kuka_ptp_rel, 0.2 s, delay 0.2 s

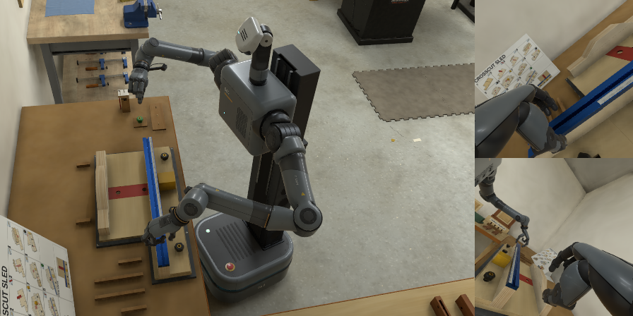R joints -35 45 45 126 132 -70 -62, 373 -349 208, 39 55 -74, 42 61 67, 20, tips 17 21 124, 26 71 125, 6 44 75, -13 40 67. L joints 15 71 -24 127 51 -61 34, 540 251 121, 1 -1 -100, -95 30 -1, 49, tips 17 -14 123, 27 -79 124, 6 -79 124, -13 -41 66. Torso joints 651. Base. Camera 848 1089 1454, -39 -57 -72, -87 49 8

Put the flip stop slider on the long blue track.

R: GRIP(83.2)
R: SET_thumb({thumb_x 0.9, thumb_y -16.9, thumb_z -2.4})
R: SET_index({index_x 2.5, index_y 16.9, index_z -2.7})
R: SET_middle({middle_x 0.0, middle_y 52.3, middle_z 28.8})
L: GRIP(48.7)
